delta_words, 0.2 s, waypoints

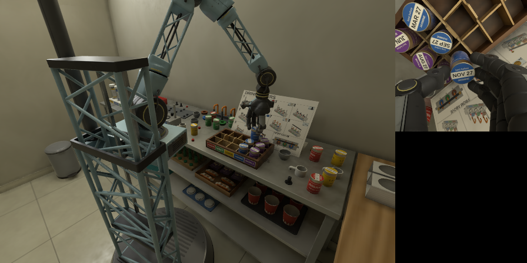R 302 435 857, 0 100 8, -5 -8 100, 41, tips 0 -31 175, 30 24 177, 0 33 179, -30 25 177. Base. Camera 1367, -1 46 89, 100 3 0

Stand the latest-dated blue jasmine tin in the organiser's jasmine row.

R left 1 down 28 tipaway 1 close 15t500505499i500500500m500492498r500500500 B500500500
